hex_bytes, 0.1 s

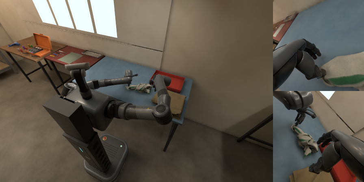R 166 772 845, -6 98 17, -33 -18 93, 72, tips 17 3 123, 28 91 124, 6 91 124, -17 91 121. L -93 918 1049, 4 100 -8, 44 -9 -89, 45, tips 17 -16 123, 26 -77 124, 6 -77 125, -15 -77 121. Base. Camera 965, 1 70 71, 100 -1 0

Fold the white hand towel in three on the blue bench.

8008008008008008003F18008008008008008008008008008008008008027FC81C800800800883800800800800800800800800800800800800800800800
